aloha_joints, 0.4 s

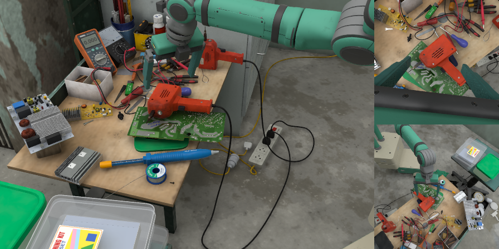R joints -61 -36 112 77 23 -74 38, 180 -673 169, 4 -35 -94, -100 1 -5, 128. Camera 568 198 817, -34 -67 -65, -88 47 -2
[-1.061, -0.626, 1.955, 1.345, 0.398, -1.294, 0.660, 1.00]

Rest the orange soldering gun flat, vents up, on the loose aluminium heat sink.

[-1.085, -0.625, 1.954, 1.258, 0.408, -1.214, 0.650, 1.00]
